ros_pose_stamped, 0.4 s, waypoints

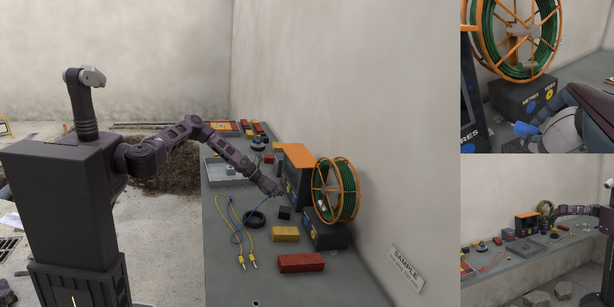R 337 -634 122, 32 -57 -76, -79 -60 11, 4, tips 15 28 105, 13 51 106, 6 37 54, -8 36 48, -19 35 44. Base. Camera -686 -544 776, 90 11 -43, 14 -99 4
pose: {position: {x: 0.3371, y: -0.6343, z: 0.1218}, orientation: {x: 0.849, y: -0.398, z: 0.284, w: 0.200}}
gripper: {position: 0.0037}
thumb: {thumb_x: 0.0147, thumb_y: 0.0276, thumb_z: 0.1047}
index: {index_x: 0.0129, index_y: 0.0505, index_z: 0.1059}
middle: {middle_x: 0.0057, middle_y: 0.0372, middle_z: 0.0535}
ring: {ring_x: -0.0082, ring_y: 0.0361, ring_z: 0.0481}
little: {little_x: -0.0185, little_y: 0.0349, little_z: 0.0435}
base: {forward: 0.0000, left: 0.0000, turn_left: 0.000}

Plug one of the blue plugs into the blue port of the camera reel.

pose: {position: {x: 0.3301, y: -0.6358, z: 0.1233}, orientation: {x: 0.848, y: -0.400, z: 0.287, w: 0.198}}
gripper: {position: 0.0000}
thumb: {thumb_x: 0.0143, thumb_y: 0.0352, thumb_z: 0.1026}
index: {index_x: 0.0140, index_y: 0.0420, index_z: 0.1032}
middle: {middle_x: 0.0056, middle_y: 0.0378, middle_z: 0.0530}
little: {little_x: -0.0182, little_y: 0.0349, little_z: 0.0438}
base: {forward: -0.0026, left: -0.0006, turn_left: -0.001}
